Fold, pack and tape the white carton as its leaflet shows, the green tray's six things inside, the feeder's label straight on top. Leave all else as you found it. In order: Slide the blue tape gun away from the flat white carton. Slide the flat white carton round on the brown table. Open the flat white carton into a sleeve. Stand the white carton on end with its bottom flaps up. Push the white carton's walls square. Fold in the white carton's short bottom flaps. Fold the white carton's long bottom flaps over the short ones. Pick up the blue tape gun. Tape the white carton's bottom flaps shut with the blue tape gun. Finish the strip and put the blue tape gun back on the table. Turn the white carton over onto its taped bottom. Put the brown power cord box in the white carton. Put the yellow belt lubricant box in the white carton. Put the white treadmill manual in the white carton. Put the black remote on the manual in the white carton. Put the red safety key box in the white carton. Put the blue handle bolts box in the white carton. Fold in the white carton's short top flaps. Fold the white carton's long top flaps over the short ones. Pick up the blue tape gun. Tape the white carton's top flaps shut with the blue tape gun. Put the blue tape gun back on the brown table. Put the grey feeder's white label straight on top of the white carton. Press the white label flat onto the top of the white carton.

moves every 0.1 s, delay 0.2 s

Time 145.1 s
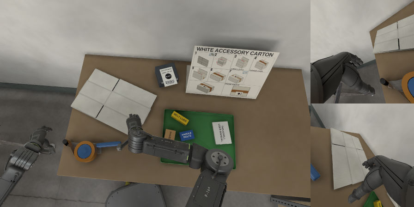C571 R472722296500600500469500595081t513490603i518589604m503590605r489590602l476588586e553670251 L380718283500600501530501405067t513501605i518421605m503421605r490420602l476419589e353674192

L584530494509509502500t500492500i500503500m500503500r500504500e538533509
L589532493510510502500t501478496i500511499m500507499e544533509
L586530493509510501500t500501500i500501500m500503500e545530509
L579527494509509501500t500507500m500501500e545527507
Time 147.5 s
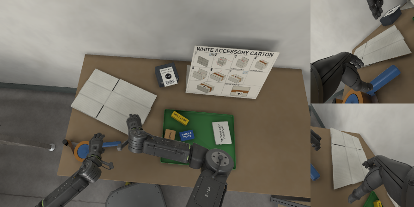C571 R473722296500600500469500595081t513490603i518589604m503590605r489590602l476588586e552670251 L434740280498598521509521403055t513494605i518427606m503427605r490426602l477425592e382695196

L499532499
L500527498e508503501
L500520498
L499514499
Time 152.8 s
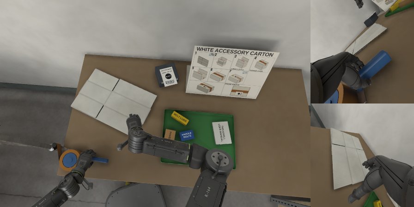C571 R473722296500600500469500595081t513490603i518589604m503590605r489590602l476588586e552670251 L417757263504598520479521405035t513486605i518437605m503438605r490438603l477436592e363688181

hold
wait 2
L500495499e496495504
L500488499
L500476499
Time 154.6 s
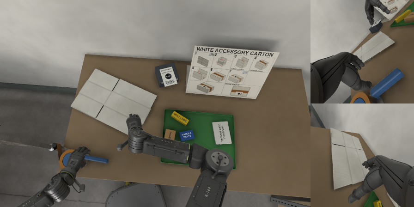C571 R473722296500600500469500595081t513490603i518589604m503590605r489590602l476588586e552670251 L417732263504598520479521405045t513490605i518432605m503432605r490432602l477430592e354679183

Lt525485498i500486499m500490502r499496500l500499500
Lt543465488i502469493m500468499r499483500l497493498
Lt542448473i503460484m500451489r497465494l494483493
Lt518440462i504463479m501455483r497458486l491475486
Lt491450465i503479485r497464481l492476484
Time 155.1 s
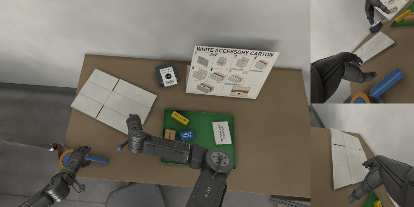C571 R473722296500600500469500595081t513490603i518589604m503590605r489590602l476588586e552670251 L417732263504598520479521405046t545471601i519411602m503413607r489422603l476426591e354679183

Lt488472480i502490491r498480485l495485488
Lt489488492i501495495m500493494r499491491
Lt496497498m500495495r499496496l499496495
R498499502502501500500t500505501i500495501m500494500r500495500l500496502 L498499503t497499500m500496496e498496506
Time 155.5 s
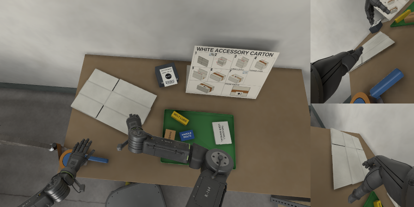C571 R473722296500600500469500595081t513490603i518589604m503590605r489590602l476588586e552670251 L417732263504598520479521405024t550414563i523381583m504375590r486380584l467400575e354679183

R495498508504501501500t500511501i500489501m500489500r500489500l500492504 L493499510t498499500r500499499
R488495519508503502500i500488501m500488500r500488500l500492504 L485499522499499501500r500500499
R480492533512505502500t500512500i500488500m500488500r500488500l500494503 L475499537498498501500i500500499r500499498
R471489546517507503500t500512500i500489500m500488500r500488500l501493503 L465498552497497502500r500499498
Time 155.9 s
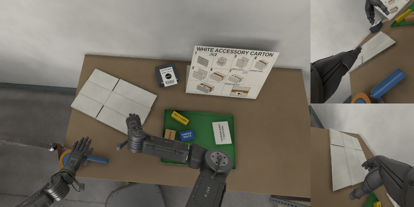C571 R471722299499600503470497595068t513499605i518579606m503580605r490580602l476581589e551670252 L415732266504598520479520404025t547413562i523379581m504371586r485379583l466397571e353677185

R463487558522509504500t500512500i500490500m500489500r500489500l501491502 L456497565496496502500i499500500
R458486566526510505500t500512500i500495500m500497500r500494500l500491501e446514515 L449496574496496503500e507477548
R456485569528510505500t500501500i500499500m500499500r500499500l500498500e439512515 L447495579496495503500i500500501e512474554
R457485567527510505500t500503500i500497500m500498500r500498500l500497500e436509514 L448494577497495503500r500498497e518474555
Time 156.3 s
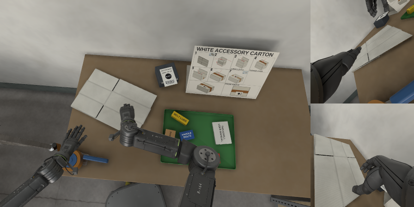C571 R463719313497598520477480595045t513510605i518568606m503568605r490568602l477573592e543674255 L405732281502599516481516403025t547413562i522379581m504371586r485380584l466397571e354674193

R460486561525509505500t501518496i500488498m500492499e436506511 L452494571498496503500
R467487551522508504500t500501500i500498500m500498500r500498500l500498500e443502508 L460494558499496502500
R475490538517506503500t500497500m500499500l500499500 L469494544500497502500
R484493524512504502500m500502500 L480495529
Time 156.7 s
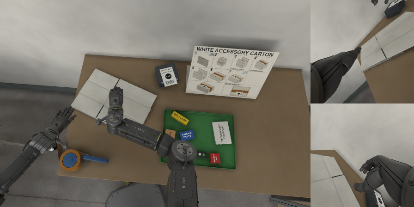C571 R449715336496589545489454588029t513521604i518561605m503564605r490566602l477569592e524677259 L389732305498599511485511402025t547412562i523379581m504371586r485380585l466397571e358666209

R491495512l500499500 L489496515
L496498506500499501500
hold
hold
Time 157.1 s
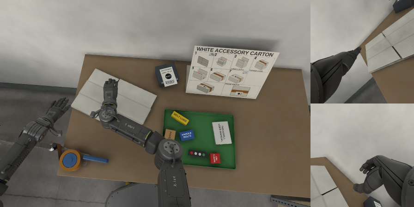C571 R444713344496583556494444583039t513514604i518565606m503566605r490566602l477568592e512677261 L383731314497599511487511401025t547412562i523379581m504371586r486381585l466397571e364663218

hold
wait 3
R501498498 L502499498
hold
hold
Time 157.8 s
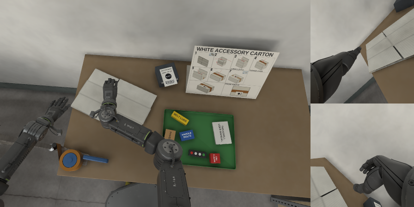C571 R444713344496582557494443582039t513513604i518565606m503566605r490566602l477568592e511677261 L382731315497599511487510401025t547412562i523379581m504371586r486381585l466397571e364663219

R501499499
hold
L501499498
R501499499
B500501499
B500506493
B500516481
B500528468
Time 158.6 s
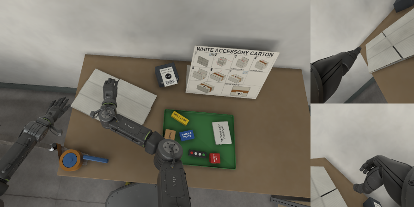C571 R444712344496582557494443582039t513513604i518565606m503566605r490566602l477568592e512677261 L383731315497599511487510401025t547412562i523379581m504371586r486381585l466397571e364663219

B501539455
B502548445
B503555437
B503559432
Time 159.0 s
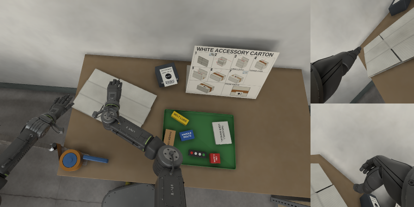C571 R450712343501582557502443582039t513513604i518565606m503566605r490566602l477568592e509677253 L386731318497599511479510403025t547412562i523379581m504371586r486381585l466397571e359663224

B503561429
B503560430
B503557433
B503553439
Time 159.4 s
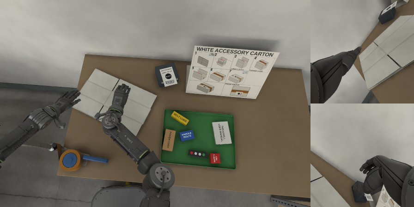C571 R461712337513582556518443580039t513513604i518565606m503566605r490566602l477568592e501677237 L393731326500599511460510409025t547412562i523379581m504371586r486381585l466397571e348663239

B502546447
B501536458
L502499498 B501525471
B500514484
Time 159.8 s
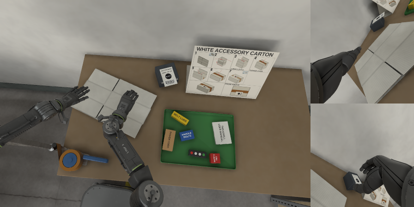C571 R469712330523582552532443576039t513513604i518565606m503566605r490566602l477568592e492677225 L401731332502599511444510418025t547412562i523379581m504371586r486381585l466397571e341663255

hold
hold
hold
hold
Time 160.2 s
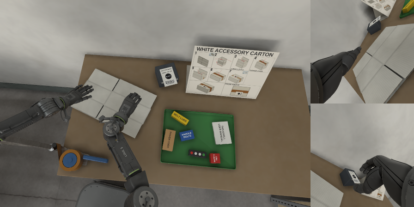C571 R472712328526582551537443574039t513513604i518565606m503566605r490566602l477568592e488677221 L404731333503599511439510422025t547412562i523379581m504371586r486381585l466397571e340663260

hold
hold
hold
hold
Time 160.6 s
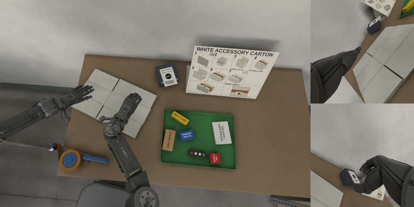C571 R472712327526582551537443574039t513513604i518565606m503566605r490566602l477568592e488677221 L404731333503599511439510421025t547412562i523379581m504371586r486381585l466397571e340663260

hold
R500503499e498504501 L500503498e503505500
R500511499e498511501 L500511498e503512500
R500521499e497520501 L500521498e504521500
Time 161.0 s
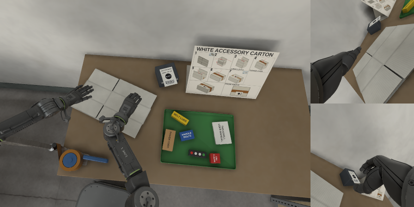C571 R472712327526582551537443574039t513513604i518565606m503566605r490566602l477568592e488677221 L404731333503599511439510421025t547412562i523379581m504371586r486381585l466397571e340663260

R500529499e497526501 L500529499e505527500
R500532499e497529501 L500532499e505530500
R500532499e497529501 L500532499e504531500
R500529499e498529501 L500529498e503530500
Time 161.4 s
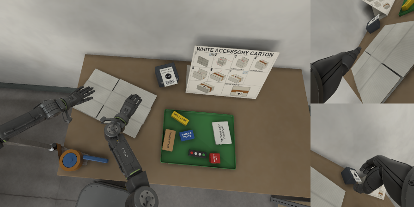C571 R472718327526582551537443574039t513513604i518565606m503566605r490566602l477568592e488682221 L404736333503599511439510421025t547412562i523379581m504371586r486381585l466397571e340668260

R500527498e499528501 L500527498e502529500
R500526498e499528501 L500526498e502528500
R500524499e500527501 L500524498e501527501
R500519499e501524502 L500519498e499524501
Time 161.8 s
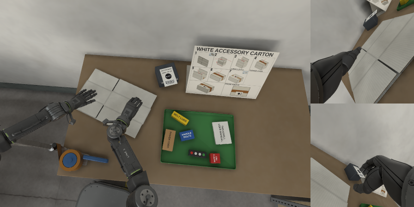C571 R472728327526582551537443574039t513513604i518565606m503566605r490566602l477568592e487691221 L404746333503599511439510421025t547412562i523379581m504371586r486381585l466397571e341677259

hold
hold
hold
hold
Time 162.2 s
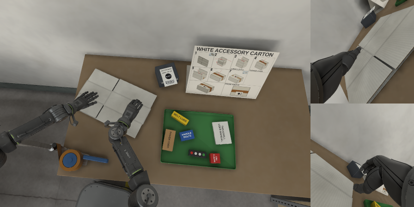C571 R472735327526582551537443574039t513513604i518565606m503566605r490566602l477568592e488699221 L404753333503599511439510422025t547412562i523379581m504371586r486381585l466397571e340685260

hold
R498506499 L499500499
R497512499 L497500498
R495518499500499500500 L495500498
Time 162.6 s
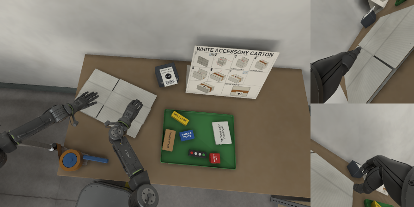C571 R472735327526582551537443573039t513513604i518565606m503566605r490566602l477568592e488699221 L404753333503599511439510421025t547412562i523379581m504371586r486381585l466397571e340685260

R494522499 L494499498500499500500
R493522499501499500500 L494499498
R493519499 L494499497
R496513499
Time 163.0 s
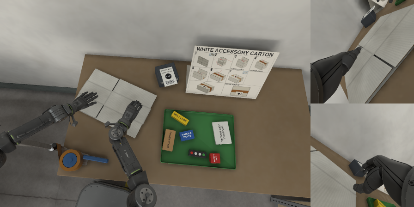C571 R471740327526582551536443574039t513513604i518565606m503566605r490566602l477568592e486701221 L403754333503599511439510421025t547412562i523379581m504371586r486381585l466397571e339685259

R497507499500499500500
hold
hold
hold
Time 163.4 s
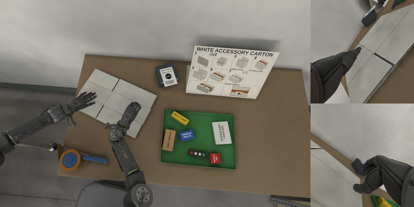C571 R469745328525582552536443574039t513513604i518565606m503566605r490566602l477568592e483703221 L402754333503599511440510421025t547412562i523379581m504371586r486381585l466397571e337685259

hold
R500505498 L499505499
R500512499 L499512499
R500520499 L499520499
R500524499 L500525499
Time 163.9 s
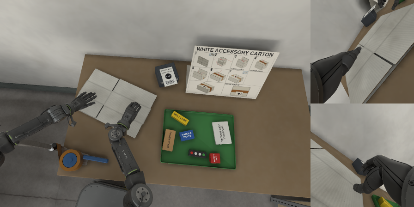C571 R469745328525582552535443574039t513513604i518565606m503566605r490566602l477568592e482703221 L402754333503599511440510421025t547412562i523379581m504371586r486381585l466397571e337685259

R499524499 L500525500
R500521499 L500522500
R499514499 L500515499
hold
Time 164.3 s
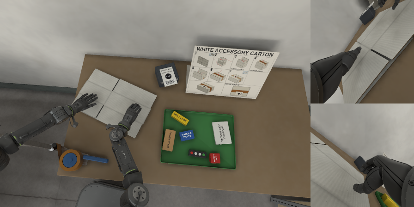C571 R469752328525582552535443574039t513513604i518565606m503566605r490566602l477568592e479704222 L401761333503599511440510421025t547412562i523379581m504371586r486381585l466397571e341689258

hold
hold
hold
hold
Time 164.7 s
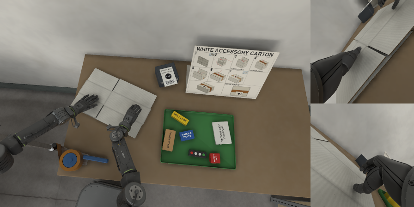C571 R469756328525582552535443574039t513514604i518565606m503566605r490566602l477568592e476705222 L401765333503599511440510421025t547412562i523379581m504371586r486381585l466397571e344690258

R501500499 L499500498
L499501497
Rt500499501 L499502497
R500500499 L499502497
